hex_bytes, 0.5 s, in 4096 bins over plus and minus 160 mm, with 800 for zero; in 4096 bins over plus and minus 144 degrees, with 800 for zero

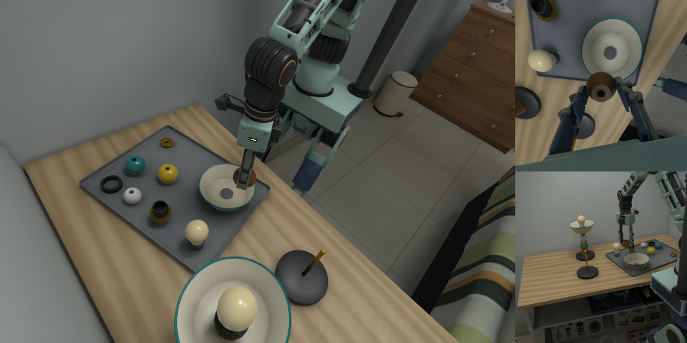R 54 491 417, -1 100 0, 18 0 98, 55. Camera 667, 13 75 65, 99 -17 0

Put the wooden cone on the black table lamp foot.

2FC4036F0800800800A99
